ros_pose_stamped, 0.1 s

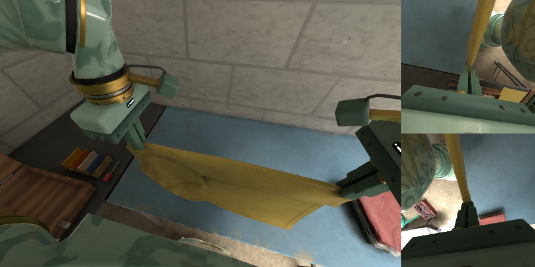R 267 -198 1175, 0 -1 -100, 100 -1 0, 3. L 269 187 1176, 0 0 -100, -100 -1 0, 4. Base. Camera 128 19 1410, 64 16 -76, 24 -97 0
right_pose: {position: {x: 0.2673, y: -0.1982, z: 1.1752}, orientation: {x: 0.709, y: 0.705, z: -0.003, w: 0.003}}
right_gripper: {position: 0.0033}
left_pose: {position: {x: 0.2695, y: 0.1867, z: 1.1757}, orientation: {x: -0.709, y: 0.705, z: 0.001, w: 0.002}}
left_gripper: {position: 0.0037}
base: {forward: 0.0000, left: 0.0000, turn_left: 0.000}

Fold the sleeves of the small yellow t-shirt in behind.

right_pose: {position: {x: 0.2812, y: -0.1990, z: 1.1618}, orientation: {x: 0.709, y: 0.705, z: -0.002, w: 0.004}}
right_gripper: {position: 0.0016}
left_pose: {position: {x: 0.2832, y: 0.1870, z: 1.1623}, orientation: {x: -0.709, y: 0.705, z: -0.003, w: 0.000}}
left_gripper: {position: 0.0010}
base: {forward: -0.0001, left: 0.0000, turn_left: 0.000}
